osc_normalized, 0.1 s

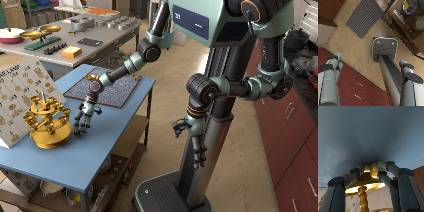R 513 -232 805, 50 32 -81, -29 94 19, 20, tips 0 -21 145, 12 23 147, -12 8 146. L 204 237 1016, 0 0 -100, -1 -100 0, 126, tips 0 75 145, 12 -74 147, -12 -74 147. Base. Camera 571 646 1526, -41 -73 -55, -90 43 10

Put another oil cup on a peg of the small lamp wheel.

[-0.084, -0.043, 0.034, -0.025, 0.013, 0.015, 0.91, 0.000, 0.000, 0.000, 0.000, 0.000, 0.000, 0.000, 0.000, 0.000, 0.000, 0.000, 0.000, 0.000, 0.000, 0.000, -1.00, 0.000, 0.000, 0.000, 0.000, 0.000, 0.000, 0.000, 0.000, 0.000, 0.000, 0.000, 0.000]
